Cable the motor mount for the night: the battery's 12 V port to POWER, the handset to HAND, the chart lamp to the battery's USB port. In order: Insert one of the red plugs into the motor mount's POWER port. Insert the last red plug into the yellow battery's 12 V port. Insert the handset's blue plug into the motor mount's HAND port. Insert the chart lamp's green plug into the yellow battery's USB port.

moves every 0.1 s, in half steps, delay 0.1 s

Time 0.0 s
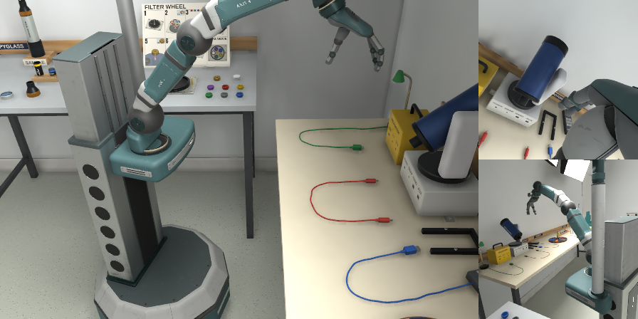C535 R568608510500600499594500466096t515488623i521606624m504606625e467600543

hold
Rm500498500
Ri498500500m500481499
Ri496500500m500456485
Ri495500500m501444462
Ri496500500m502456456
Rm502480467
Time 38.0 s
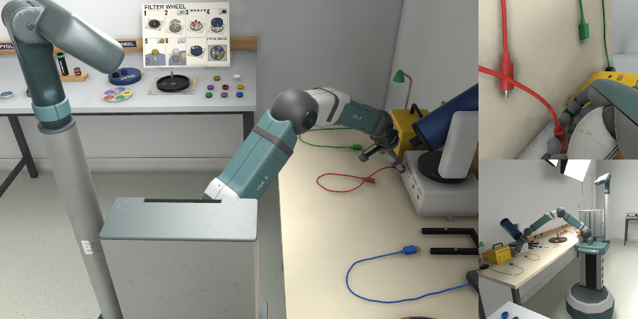C535 R617701519558578475503528596007t517531607i518562608m506544574e526612455

Rt500503500i500495500
Rt500498500i500495500
Rt500498499i500495499
Rt500502498i500498498
Rt501509496i501493495m500500497
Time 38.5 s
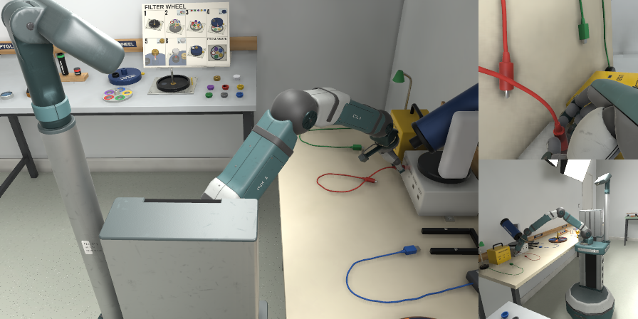C535 R617701519558578475503528596005t517530607i518556608m506544574e526612455

Rt501512495i502492494
Rm500500497
Rt501510496i502490495m500500497
Rt501511495i502489494m500500497
Rt501512494i502487493m500500497
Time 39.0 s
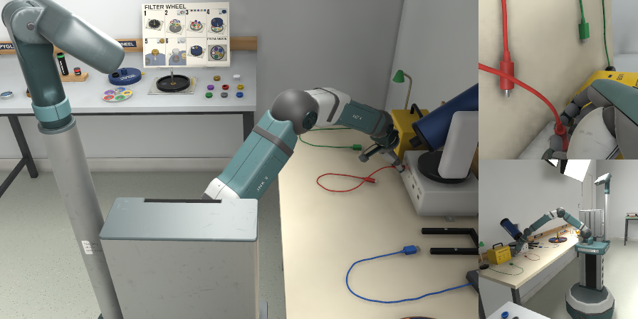C535 R617701519558578475503528596001t518534606i519556607m506544571e526612455

Rt502513493i503486492m500500497
Rt502516491i503484490m500500497
R503500500t502517490i504484489m500500497
R506500499m500500497
R508500496m500500497
R511500495500502500500m500501498
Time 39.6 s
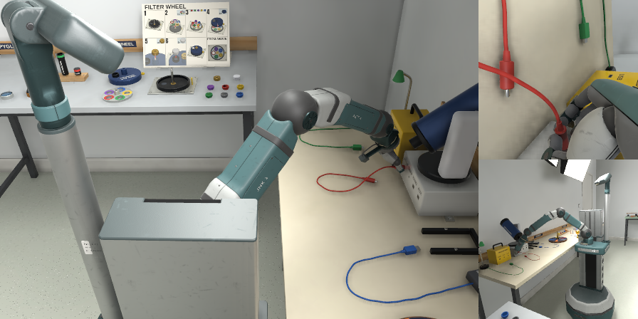C535 R617701519558578475503528596000t518535605i519555607m506544564e526612455

R510500497
hold
hold
R508498499
R508498496
Rt501514493
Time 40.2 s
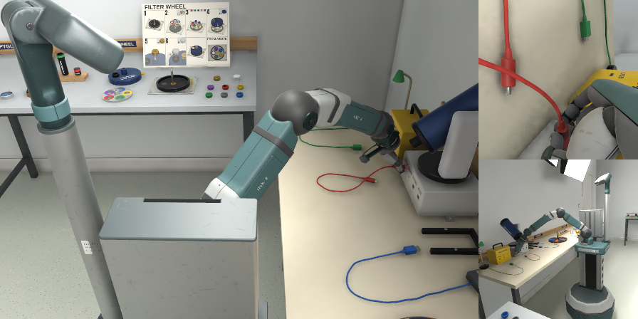C535 R618701518558578475504529596000t519536604i519554606m506545563e526613455

hold
hold
R503492502t501514494i503486492
Rt501514493
Ri503486491
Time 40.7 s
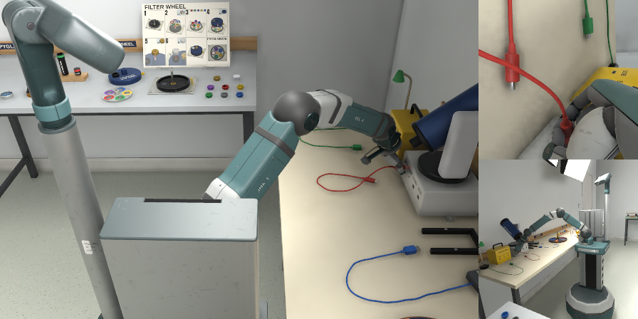C535 R618702517558577474504529596000t519540604i519550606m506545563e527613455

Rt501515492i503485490
R502496501t500508496i501493494m500500502
R500498500t499495500i499509499m500499507
R500500500t498485502i497519501
Rt498483502i496520501m500498506
Rt498488501i496517500m500500504
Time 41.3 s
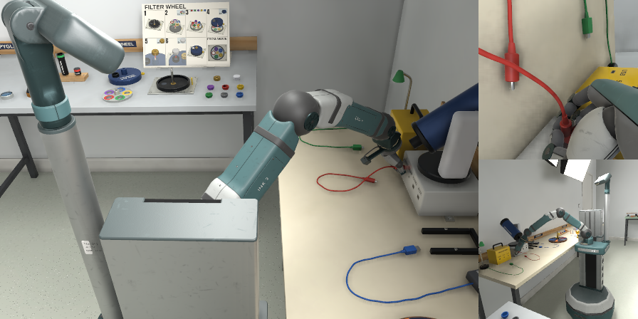C535 R618702517558577475504528596005t518533605i519562607m506544569e527613455

Rt499493501i498507500m500500505
Ri500501500m500501505
R500498500m500501506
R492484497m500501506
R484466491
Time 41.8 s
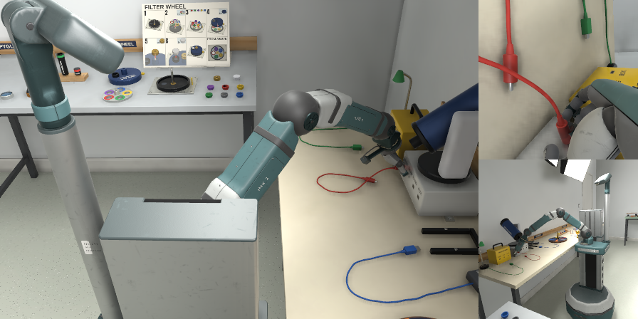C535 R618701517558578474504528596020t517523607i517572607m506543574e526613455

R475448474504502498500m499500500
R466444455506506495500m500500497
R462450430510510493500
R460460413512514491500m500500498
R456472401513516492500
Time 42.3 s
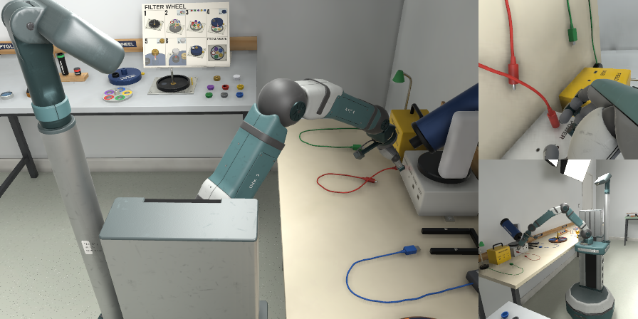C535 R610689506560576476510522597020t517522607i517571607m506544575e514598443

R456484401514518491500
R460498406512518491500
R466506415510514493500
R475508437508512493500
R485508457505508496500
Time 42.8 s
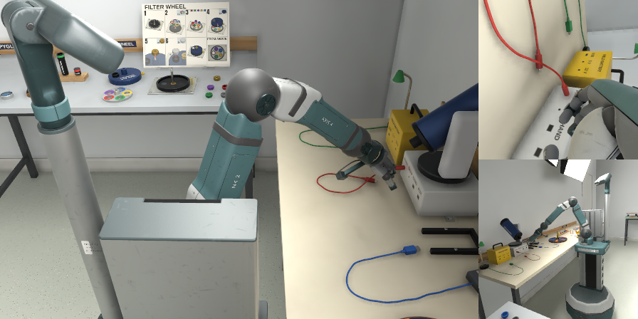C535 R600686484562574476525510596020t517522607i517571607m506544575e502590432

R494504478501504498500
hold
R501500496
hold
hold
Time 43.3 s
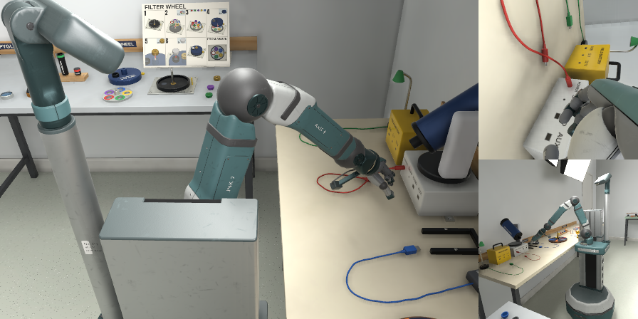C535 R598687479563574476528507596020t517522607i517571607m506544575e499588430

hold
B504500498
B517500492
B533500484
B546499478
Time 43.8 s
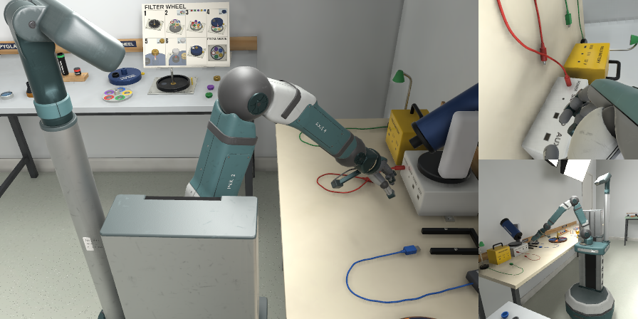C535 R599687481563574475530507595020t517522607i517571607m506544575e500588432

B549499475
B545499478
R501500498 B534499484
B518500493
R499498497 B511500504
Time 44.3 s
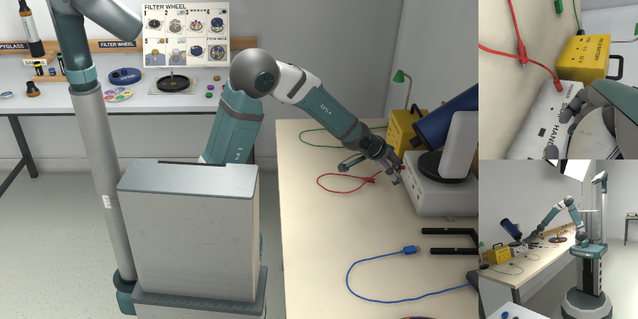C535 R607688494561574470537508593020t517522607i517571607m506544575e505589454

B519500515
B536501525
R500504507 B547501532
B549501533
B542501528
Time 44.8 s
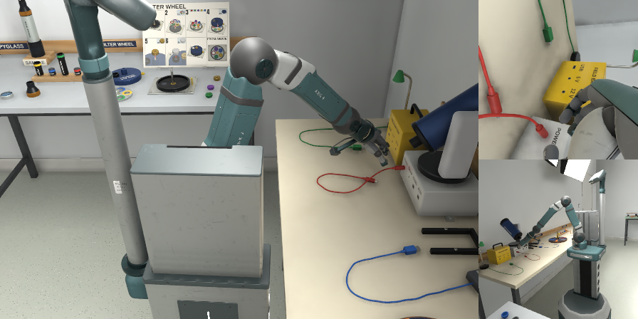C535 R603688523563574475529508595020t517522607i517571607m506544575e504589474

B529501521
B513500509
hold
R500498497
hold
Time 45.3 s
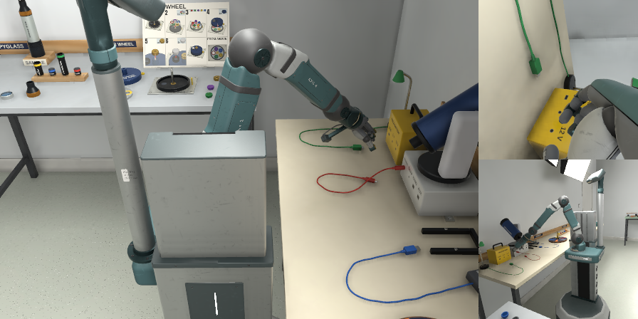C535 R600687535564574478525508597020t517522607i517571607m506544575e504589483

hold
hold
R492510484501504498500
R486520466505506497500
R483526451507510495500
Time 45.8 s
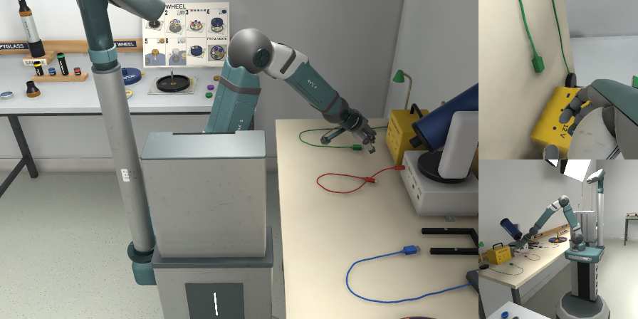C535 R599689531564573477527506596020t517522607i517571607m506544575e503588482

R479532446507512495500
R483528454507510495500
R489518466504508495500
R495510481
hold
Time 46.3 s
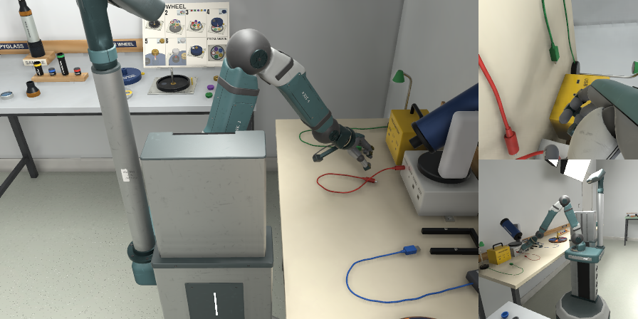C535 R595695521565572476535500594020t517522607i517571607m506544575e503588480

R500500497500500500500
hold
R502502501
R501516508
R502532514500498500500
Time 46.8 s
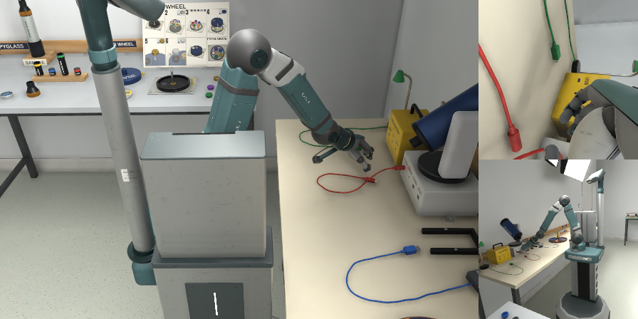C535 R595697522565572476534500594020t517522607i517571607m506544575e504588480

R503542510
R503544500
R502538484500504500500
R501532473500506500500
R500524474500506500500
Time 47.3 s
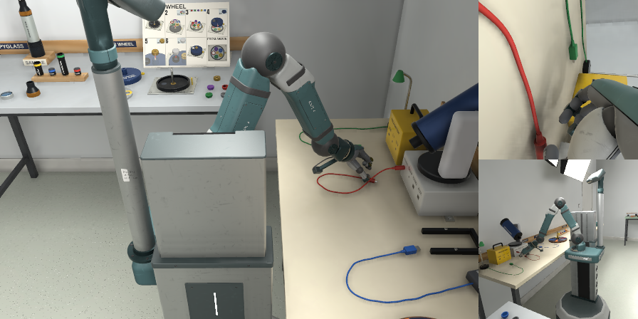C535 R596707520565572475536500593020t517522607i517571607m506544575e512592484

R502518481
R503512490
hold
Rt501500500
hold
Rt501505500i500496501
hold
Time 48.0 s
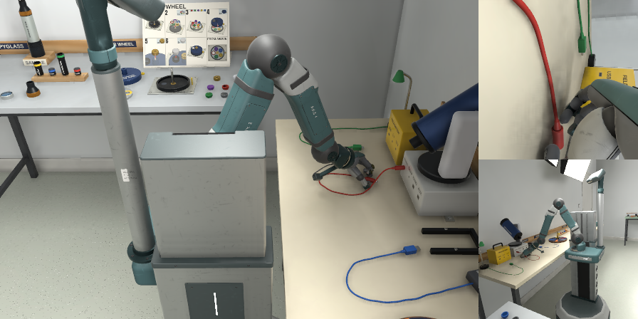C535 R596709517565572474537500593020t516523606i517571607m506544575e514592484

Ri500495500
Ri501495500
Ri501495500
Rt501501500i501495500
Rt500497500i500495500
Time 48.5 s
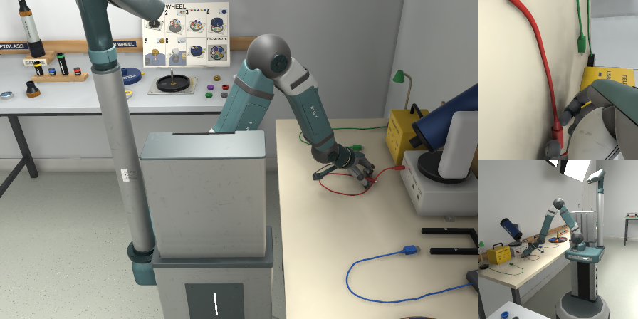C535 R596709517565572474537500593012t517528606i518566608m506544575e514592484

Ri500495500
Ri500495500
R498504499
Ri500495500
Ri500495500
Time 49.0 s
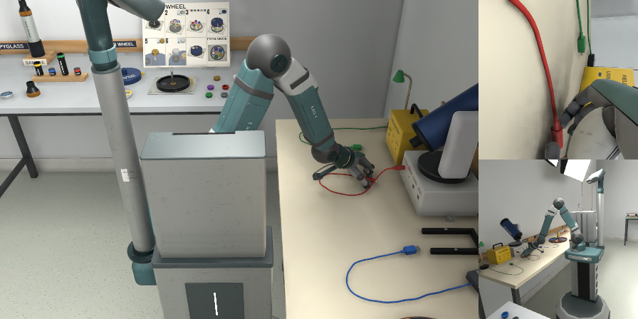C535 R596709517565572474537500593013t517525606i518561608m506544575e514592484

Rt501503499i501498499m500500499
Rt501507498i501495497m500500497
Rt501510497i501493496
Rm500500497
R500500500t501507498i501494498m500500497
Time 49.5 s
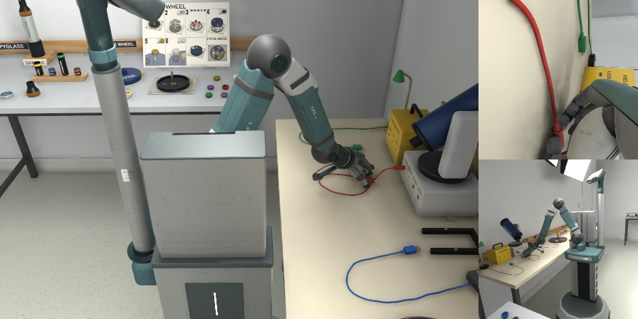C535 R596709517565572474537500593005t517531605i519557605m506544572e514593484

R498486506i501493498m500500497
R496472515500496500500t501507498m500500497
R493464535500492500500m500500497
R492464552500488500500t500503498i501494499m500500497
R496468553500488500500i501495499m500500497
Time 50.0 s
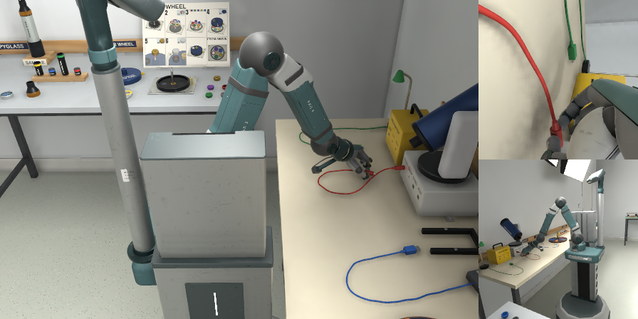C535 R595703522565572476534500594003t518532607i519557607m506544567e510591483

R501474541500492500500m500500497
R501484524
R500494510m500501498
R499498504
hold
